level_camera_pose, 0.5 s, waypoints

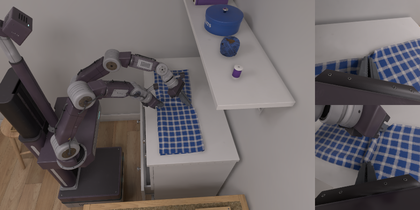R 17 962 819, 50 79 34, 57 0 -82, 3. L 176 963 827, 61 74 -29, -43 0 -90, 4. Camera 1842, 0 76 65, 100 0 0
R504741455550579534557500418003 L544741457561574471457500410004

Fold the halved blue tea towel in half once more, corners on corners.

R503722452551577538559500420000 L542722454563571469456500410006
